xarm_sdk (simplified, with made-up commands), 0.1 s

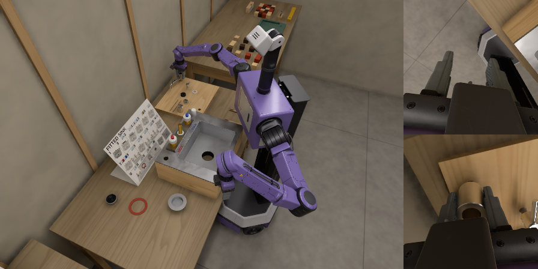R 367 -754 73, 0 0 -100, -80 60 0, 38. L 340 398 327, 0 0 -100, 0 -100 0, 51. Base. Camera 540 917 1323, -13 -64 -76, -98 20 0
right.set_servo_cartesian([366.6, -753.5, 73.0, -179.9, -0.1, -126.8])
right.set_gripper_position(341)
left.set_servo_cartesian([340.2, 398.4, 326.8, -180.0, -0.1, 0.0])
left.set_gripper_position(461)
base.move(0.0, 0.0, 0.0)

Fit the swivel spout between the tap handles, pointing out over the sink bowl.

right.set_servo_cartesian([368.5, -740.8, 113.1, -180.0, -0.1, -125.1])
right.set_gripper_position(0)
left.set_servo_cartesian([339.6, 398.9, 326.8, -180.0, -0.1, 0.0])
